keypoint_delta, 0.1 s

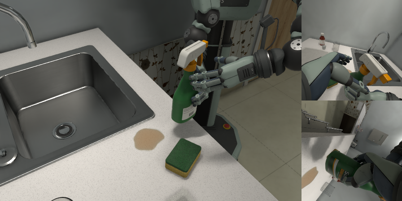R 100 501 582, -62 46 -64, 71 -1 -70, 44, tips 13 13 104, 18 70 105, 4 70 105, -10 69 102. L 135 385 553, -62 42 67, 69 -11 71, 81, tips 13 10 103, 18 -89 104, 3 -89 105, -11 -90 102. Camera 788, 0 66 75, 100 0 0

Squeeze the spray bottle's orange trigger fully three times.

R500499500511500490489500511t498532490i499483498m500488498r500494499 L501499502500500499500499499
